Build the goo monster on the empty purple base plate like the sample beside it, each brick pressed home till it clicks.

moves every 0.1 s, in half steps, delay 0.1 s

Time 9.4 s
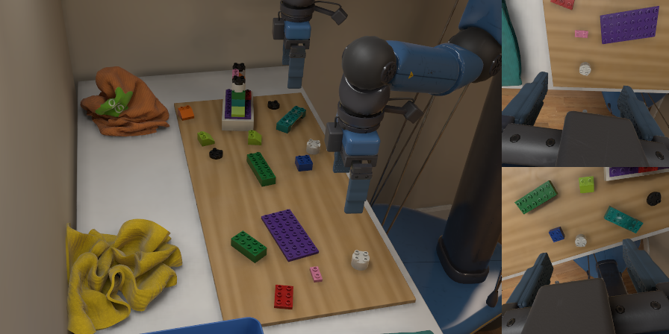C538 R531657539500600500494500600094e590613591 L548657443500600500494500600094e607619493

hold
B502502502
B508509506
B515517511
B521525516
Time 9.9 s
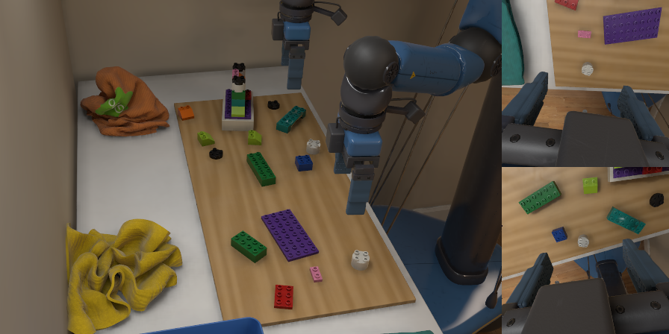C538 R530657536500600499493500600094e589613589 L549656440500600500493500600094e606619491

B526531521
B530535524
B532536524
B531536524
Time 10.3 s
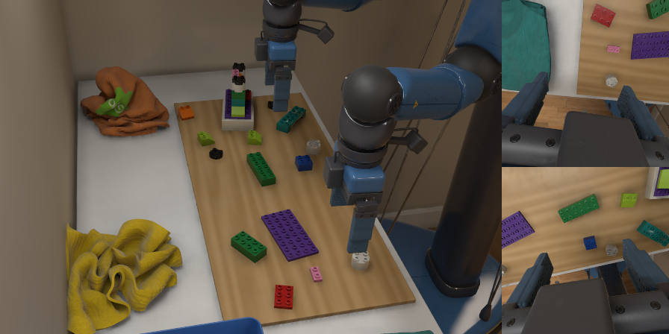C538 R521657513500600500487500599094e578613572 L545657418500600500487500599094e601619475

B528533522
B523528519
B518521515
B512514510
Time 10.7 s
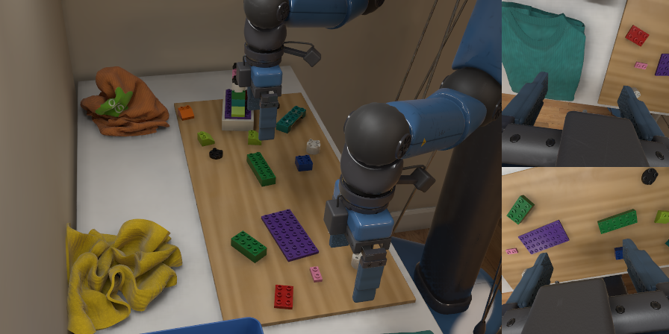C538 R513657488500600500480500598094e564613549 L544657395500600501480500598094e595619454

hold
L502494507
hold
hold
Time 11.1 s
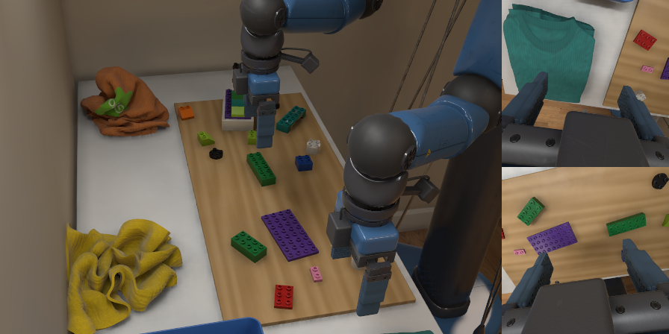C538 R513657486500600500479500598094e563613547 L544657393500600500479500598094e594619452

hold
hold
R504506515 L486512515500510500460 B500500500
R511508546 L475520544500520500460
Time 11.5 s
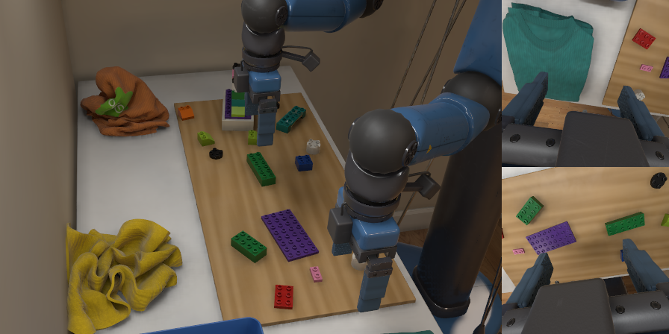C538 R513657487500600500479500598094e563613547 L544657394500600500480500598094e594619453

R519506584 L459534577500534500460
R526500612 L443550602500548500500
R530500623 L436564612500552500500
R528500622 L433568609502552501467
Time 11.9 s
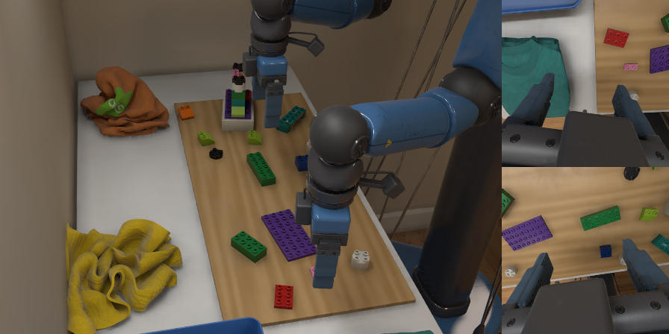C538 R518658510500600499479501598094e574620564 L532669415501600500515500599064e596621461

R528500619 L431572608502554501500
R528500619 L434572608502554501500
R530500623 L435568609502554501500
R529502624 L436560605500550503500
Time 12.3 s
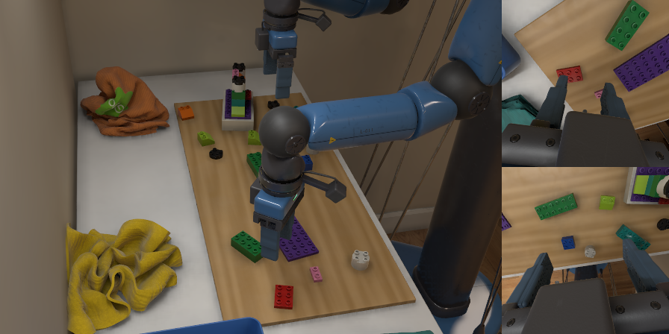C538 R524658533500600499479501598094e585623575 L519683436501600500549499587046e593621465

R527508623 L450544583500540503500
R526516615 L467526553502526501500
R522522587 L484512525502512501500
R513520555 L494504505
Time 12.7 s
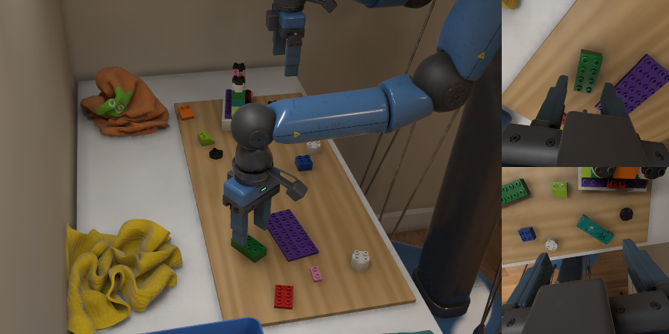C538 R530660559500600499479501598094e602622583 L509692452501600500570499571046e587619467

R507512528
hold
R499502502
hold
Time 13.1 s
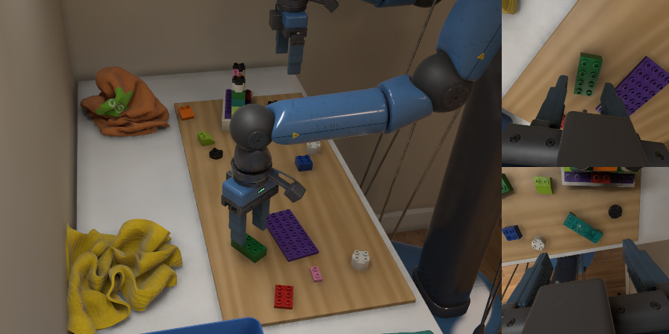C538 R531663564500600500479500598094e607621582 L509692452500600500570500571046e586619468

hold
hold
L503514502
L505528504500502500500
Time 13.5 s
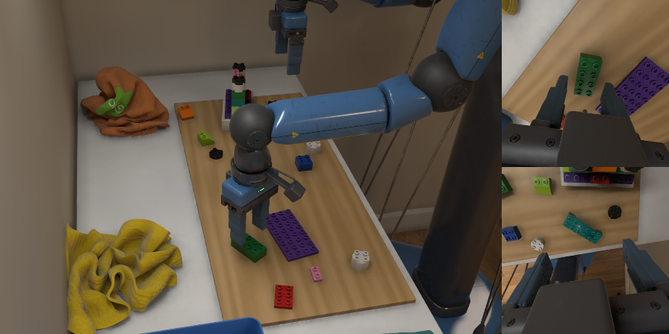C538 R531663564500600500479500598094e607621582 L509693453500600500570500571046e586619468

L503532502
L500530500
L500524500
L500514500
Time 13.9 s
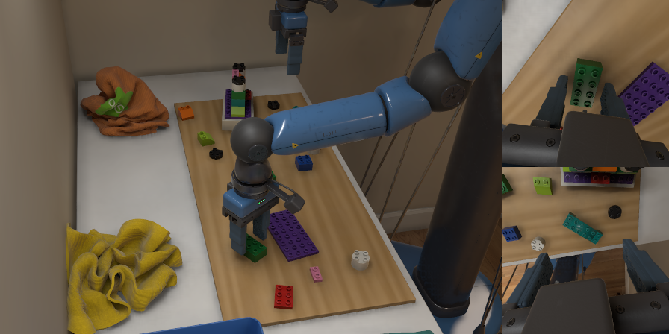C538 R531663564500600500479500598094e607621582 L510699453501600500571499571046e585619467

L500506500
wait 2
L500500500500500500460
L500500500500500500460
L500498500500500500460
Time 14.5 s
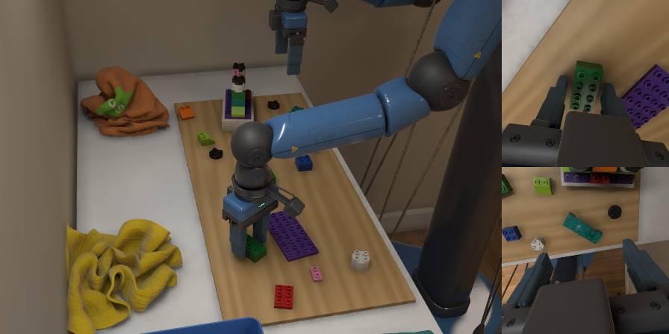C538 R531663564500600500479500598094e607621582 L510701453500600500571500571046e585619467

hold
L502500501500500500460
hold
hold
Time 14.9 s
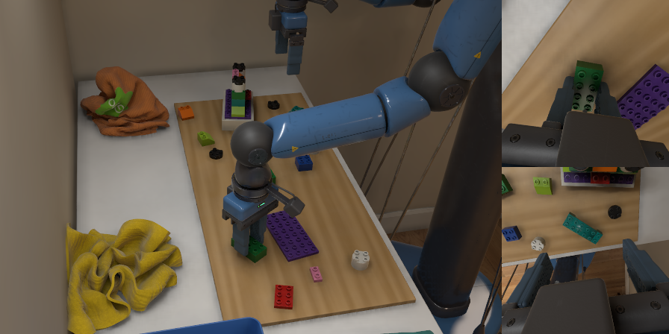C538 R531663564500600500479500598094e607621582 L510700453500600500571500571031e585619467

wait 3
L502490501
L508478503500504500500
L528466513500516500500
L548462526500528500500
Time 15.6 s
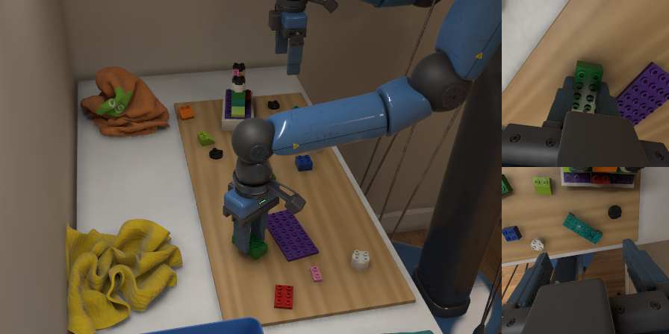C538 R531663564500600500479500598094e607621582 L510698453500600500572500570031e586619468

L568482536500540500500
L577506541500546500500
L563516533500536500500
L540516520500522500500
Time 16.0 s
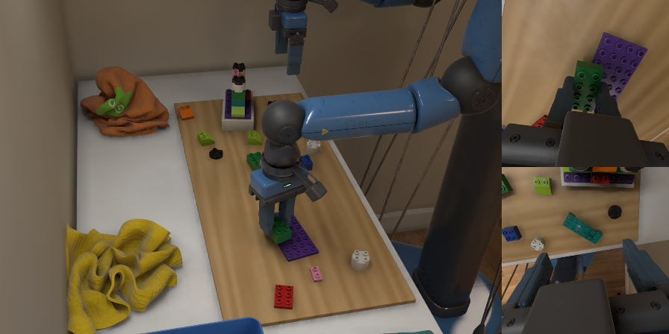C538 R531663564500600500479500598094e607621582 L526695461500600500590500544031e605623472

L517510510501512498500
L503504502
hold
hold
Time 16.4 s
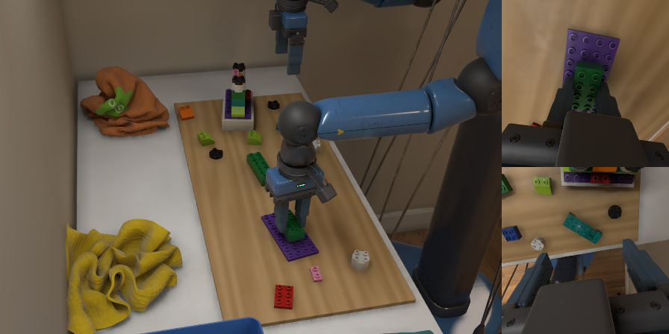C538 R531663564500600500479500598094e607621582 L529697463501600500593499537031e607623472

hold
L502500501
L502504501
hold
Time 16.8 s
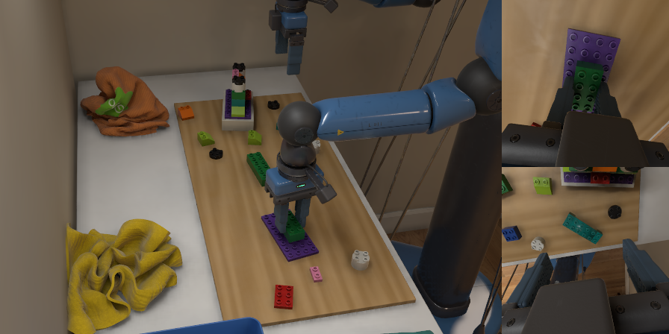C538 R531663564500600500479500598094e607621582 L529697463500600500593499537031e607623472

L500504500
L500504500
L500506500
L500510500
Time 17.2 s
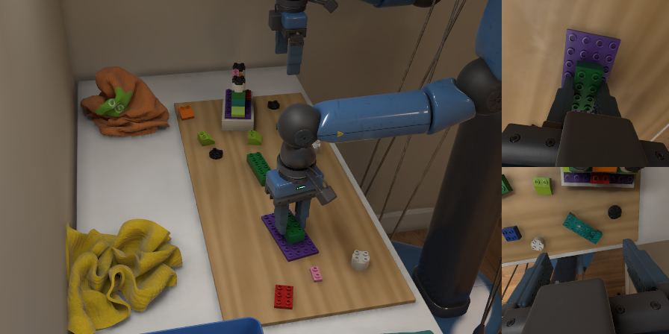C538 R531663564500600500479500598094e607621582 L529698463501600500593499537031e607623472

L500516500
L500524500
L500530500
hold
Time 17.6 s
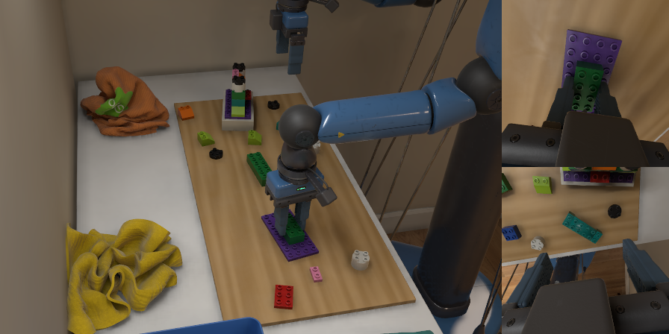C538 R531663565500600500479500598094e607621582 L529699463500600500593500537031e606623472

hold
hold
L503510500
L503500500500500500513
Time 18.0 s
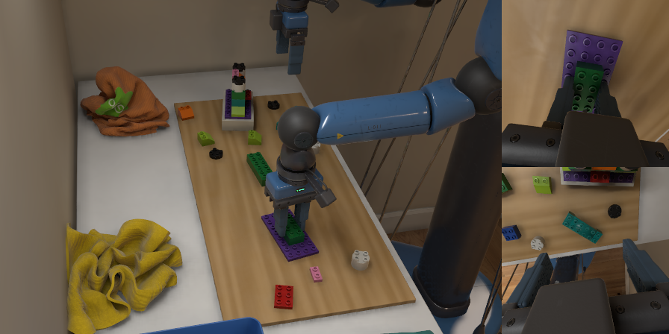C538 R531663565500600500479500598094e607621582 L529699463500600500593500537031e606623472

L502498501
L500498500
hold
hold
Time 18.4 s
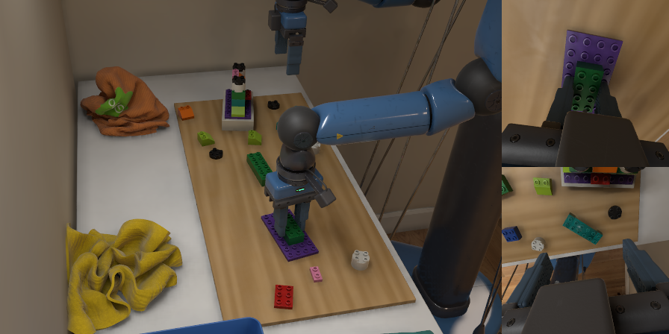C538 R531663564500600500479500598094e607621582 L529699463500600500593500537039e607623472

hold
R496500502 L500498500
R477500510 L500486500
R453500519500498500500 L498468503
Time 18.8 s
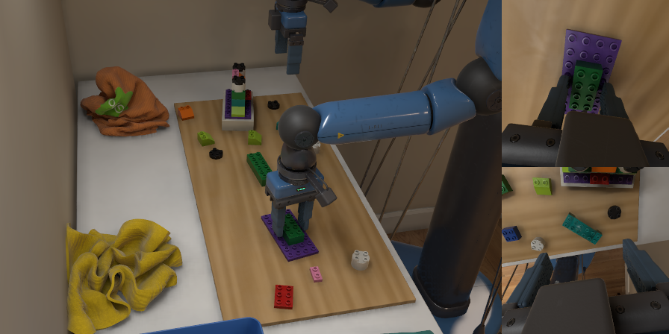C538 R530663565500600500479500598094e607621582 L529698463500600500593500537044e607623472

R421500535500494500500 L496446519500492500500
R393500549500492500460 L491432541500482500493
R379502554500492500460 L484444578500468500500
R376506554502492501460 L476464608501456498500
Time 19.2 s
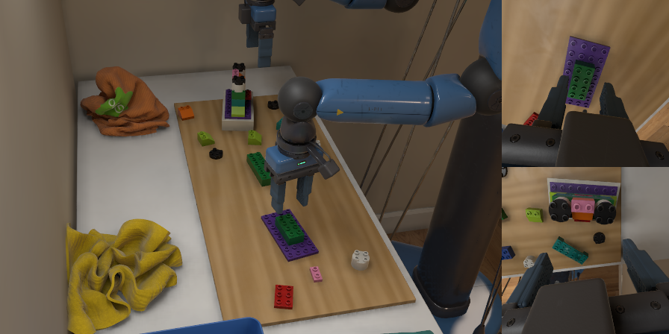C538 R511663573500600499475501597094e591623578 L528686470500600500589500546044e608623472

R386522552502494501500 L474484621501448498500
R403540545502494501461 L474496624503446500500
R438556529 L475500626502448501500
R470560513 L476500628500448500500
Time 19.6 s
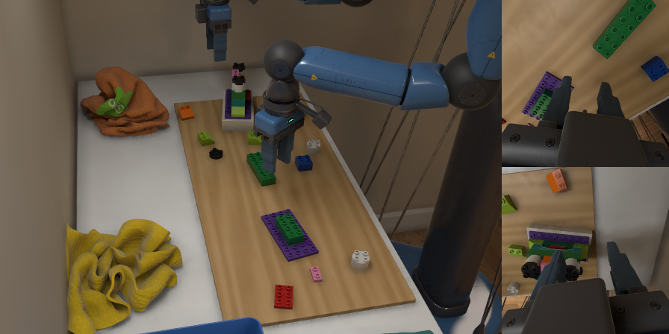C538 R488669584501600500470500595054e568620579 L522683496500600500564500577037e601622475

R492548504 L478502626503446500500
R500532500 L476510625503446500500
R501516498 L473526625502448501500
L475538619502452501500
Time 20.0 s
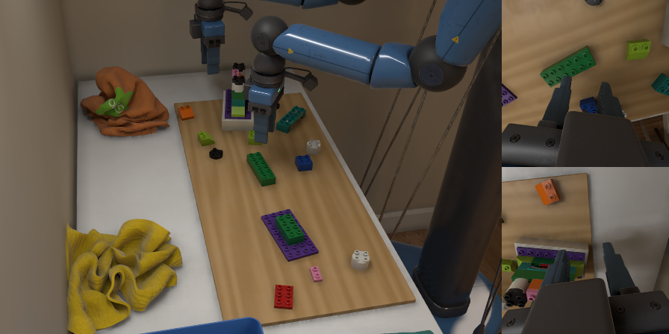C538 R486679585500600500470500595045e565620580 L517685524500600500529500596037e589619484

L481534591503462500500
L488524559503474500500
L496512529502486501500
hold
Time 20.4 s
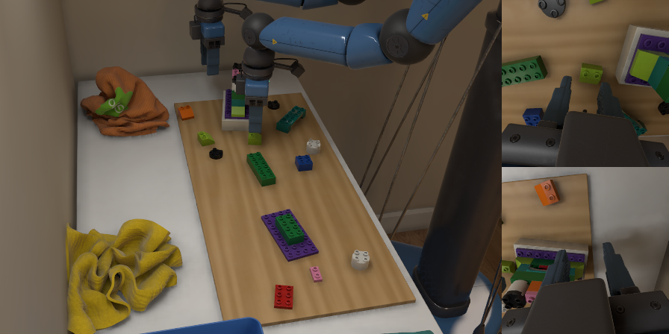C538 R485679585500600500470500595045e565620579 L513691541500600500504500600037e577613496

hold
hold
L500516503
L501532506
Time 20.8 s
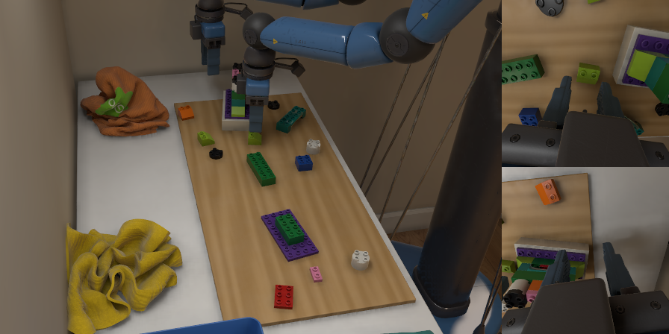C538 R486679585500600500470500595045e565620579 L514693542500600500503500600037e577612497

L501536506
L500532503
L500524500
L501514498
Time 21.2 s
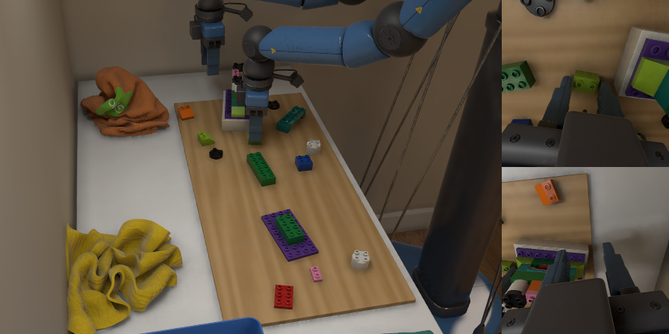C538 R486679585500600500470500595045e565620579 L514700543500600500503500600037e574611499

L500506500
hold
hold
L500500500500500500463
hold
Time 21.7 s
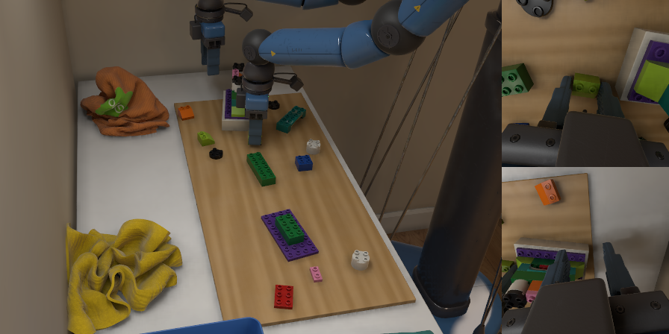C538 R486679585500600500470500595045e565620579 L514701543500600500503500600037e573610500

hold
hold
hold
hold
hold
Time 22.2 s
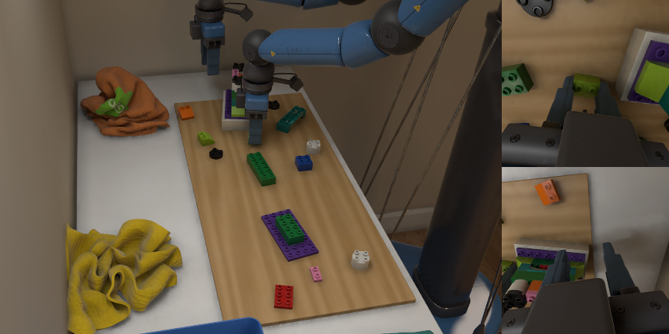C538 R486679585500600500470500595045e565620579 L514701543500600500503500600031e573610500

hold
L502484494
L504468485500504500500
L509450459500516500500
L516438432498526499500
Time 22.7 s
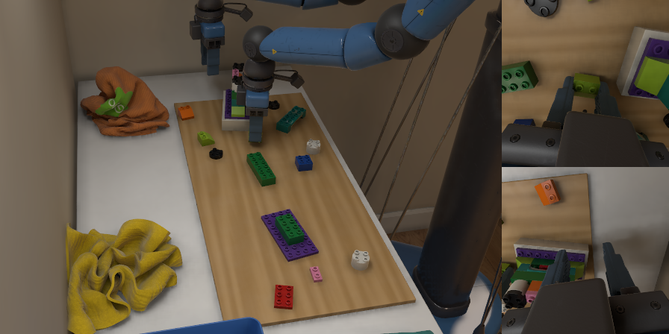C538 R486679585500600500470500595045e565620579 L514698541500600501504499600031e576612497

L523444407498534499500
L526458386500540500500
L528478376500544500500
L528492376498546499500
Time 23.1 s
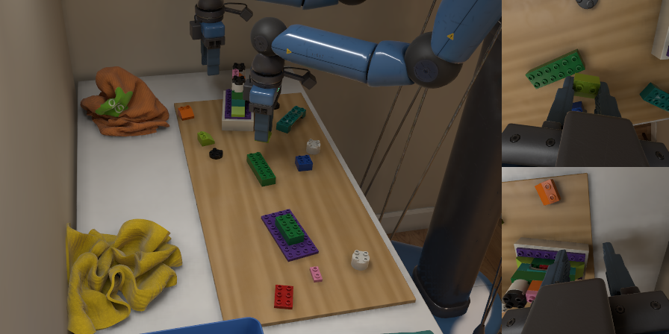C538 R486679585500600500470500595045e565620579 L518686522500600501529499596031e589619484

L528500376497546500500
L528502376497546500500
L528502376498546499500
L527502375498546499500
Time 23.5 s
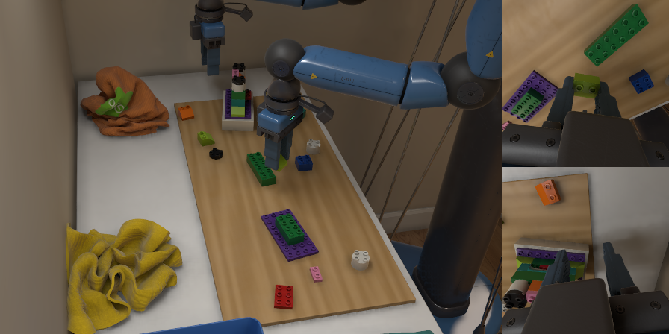C538 R486679585500600500470500595045e565620579 L524685494500600501560499580031e602622475

L528502373497546500500
L530502374497544500500
L527512385497542500500
L522524401497536500500
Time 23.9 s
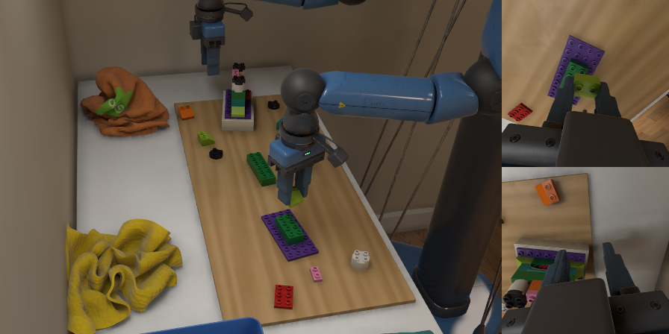C538 R486679585500600500470500595045e565620579 L531685467500600501583499555031e610623472

L516538432498526499500
L507552468
L501548488499504502500
L500532497
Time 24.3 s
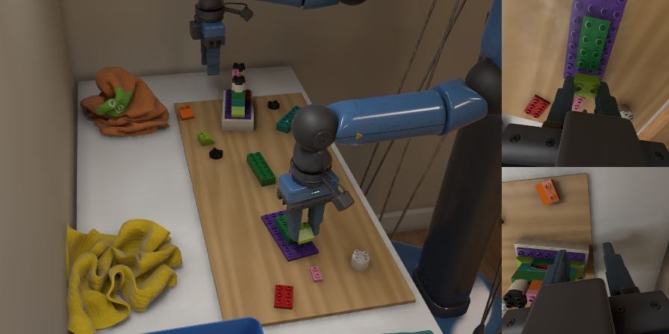C538 R486679585500600500470500595045e565620579 L534693452501600501592499538031e610623472

L500516500
hold
hold
hold
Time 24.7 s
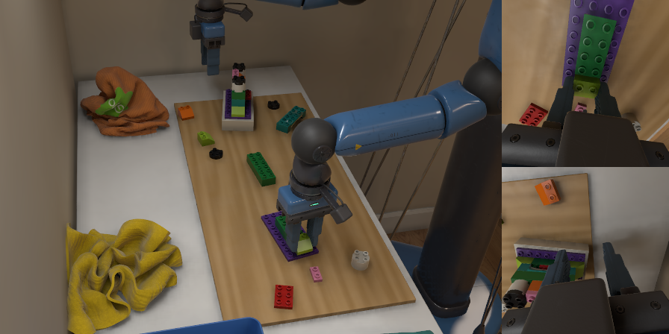C538 R486679585500600500470500595045e565620579 L534697452500600500593500538031e610623472

hold
L500502503
L499504504
L498504503
L499504502
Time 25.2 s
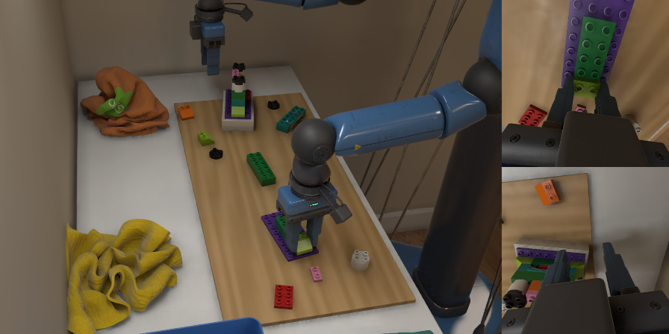C538 R486679585500600500470500595045e565620579 L534698452500600500593500538031e610623472

L500504500
L500506500
L500508500
L500512500
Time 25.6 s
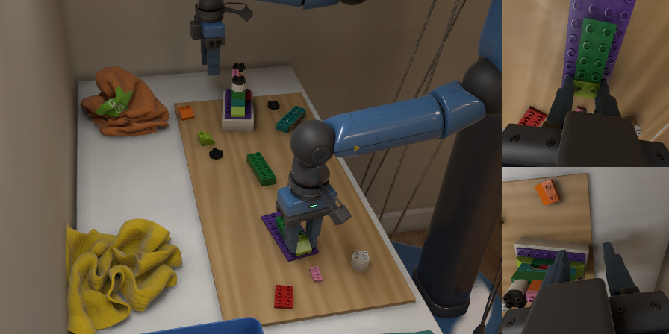C538 R486679585500600500470500595045e565620579 L534699452500600500593500538031e609623472

L500516500
L500518500
hold
hold
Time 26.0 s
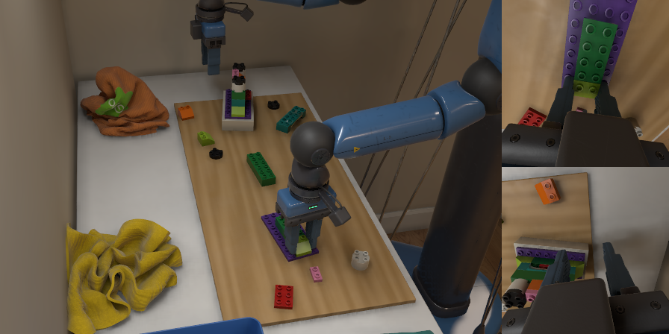C538 R486679585500600500470500595045e565620579 L534700452500600500593500538031e609623472

hold
L500508500
L500502500500500500513
L500500500
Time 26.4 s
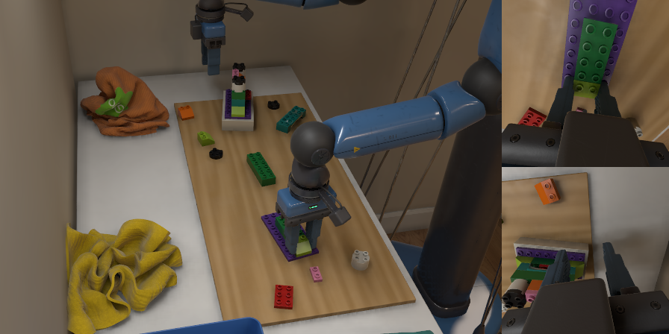C538 R486679585500600500470500595045e565620579 L534700452500600500593500538031e609623472

hold
hold
hold
hold
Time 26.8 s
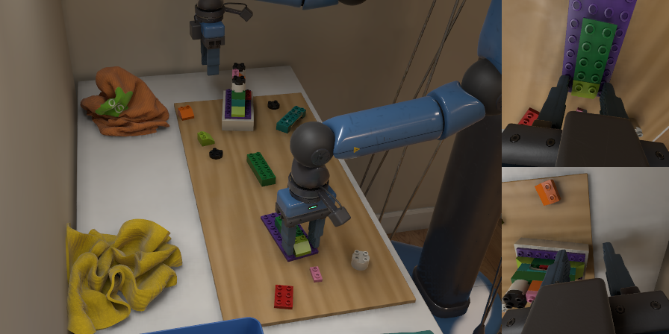C538 R486679585500600500470500595045e565620579 L534700452500600500593500538044e609623472

R500500497 L500496500
R500500483500498500500 L500484500
R499500464500496500500 L500470497
R499502434500496500500 L497462488500488500500
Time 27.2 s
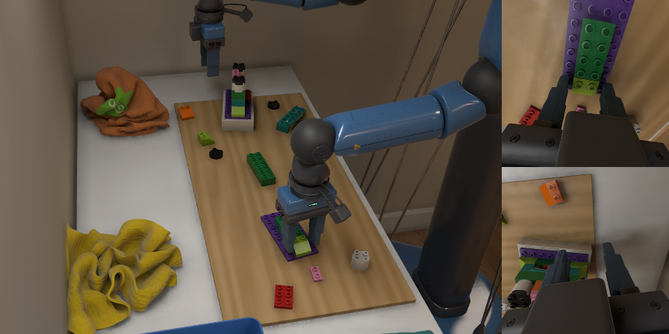C538 R486679582500600500469500595045e566620579 L534697452500600500593500538044e610623472

R500506407500494500500 L494462475501472498518
R499520392500492500500 L485476456501452498500
R497532388500492500500 L480492440500434500500
R498542390498492499500 L478500433500426500500
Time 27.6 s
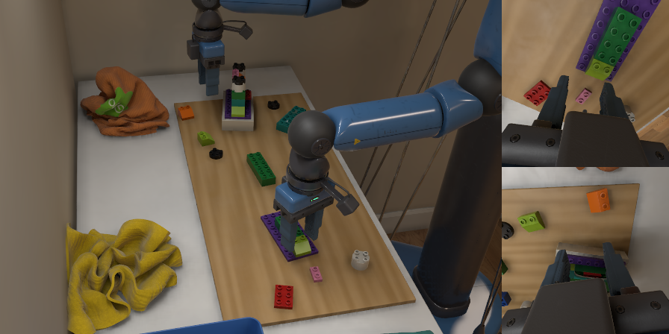C538 R485683558500600501464499593045e563619573 L531691443500600501574500568056e605623470

R499546399497494500500 L476500432498424499500
R499536424499496502500 L476502432498426499500
R501522453500496500500 L480504437500430500500
R500510477 L486508452500444500500
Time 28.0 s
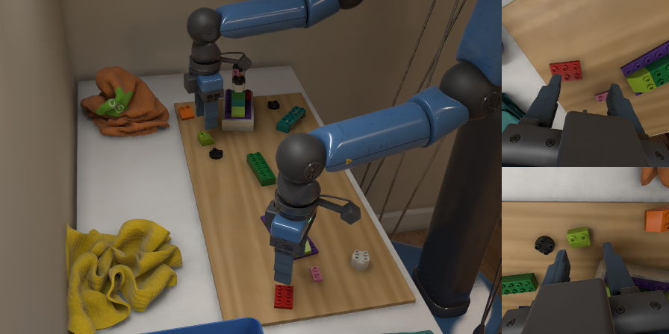C538 R485691542500600501460499592045e560618568 L526691430500600501532499595062e598622466

L490512467500464500500
L494510485497482500500
hold
L502500501500500500500
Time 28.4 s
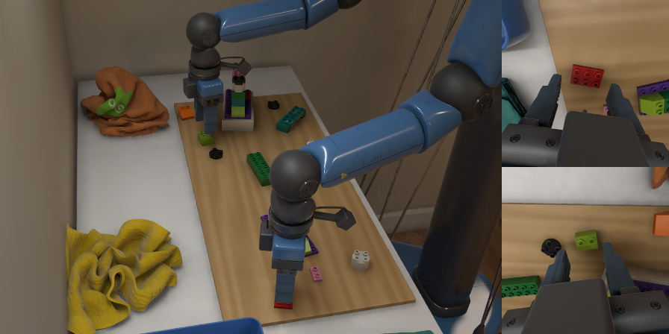C538 R485692540500600501460499592045e559617567 L524693424500600500508500600062e593620462

hold
R500502500
R500514503
R499528504
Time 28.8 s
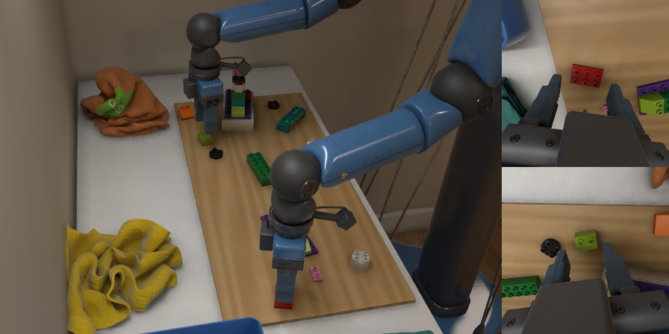C538 R485692540500600501460499592045e559617567 L524693424500600500509500600062e593620462

R499534504
R500532503
R502524501
R501516498
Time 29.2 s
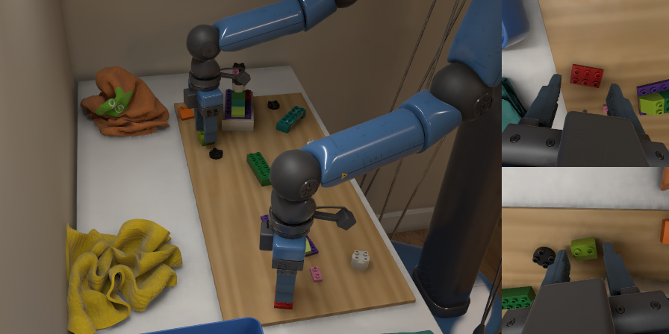C538 R485700541501600501460500592045e557616566 L524693424500600500509500600062e593620462

hold
R500500500
R500498500499500502460
R500500500500500500460
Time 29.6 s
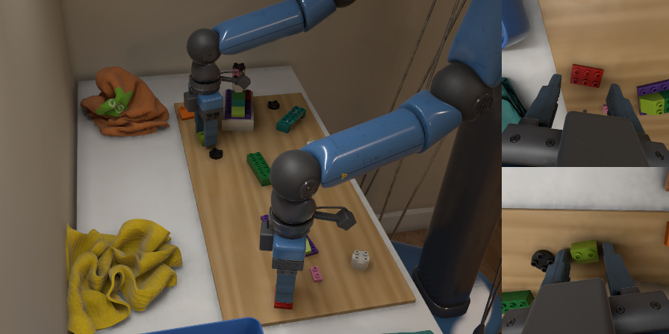C538 R485701541500600501460500592045e556616566 L524693424500600500509500600062e593620462

R500500500500500500460
hold
hold
R502500501500500500469
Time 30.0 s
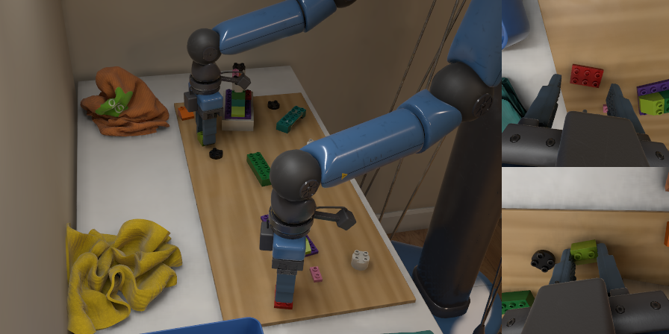C538 R485701541500600500460500592030e556616566 L524693424500600500509500600062e593620462

hold
hold
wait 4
R502484497500498500500
R508470486500492500500
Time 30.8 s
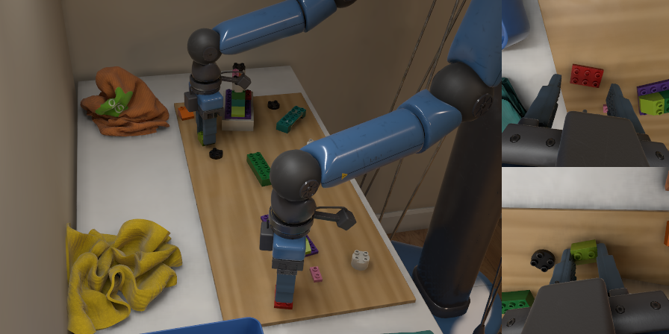C538 R485701541500600501460500591030e556616566 L524693424500600500509500600062e593620462

R524462458500472500500
R541462429500452500500
R555476407500438500500
R564492395500430497500
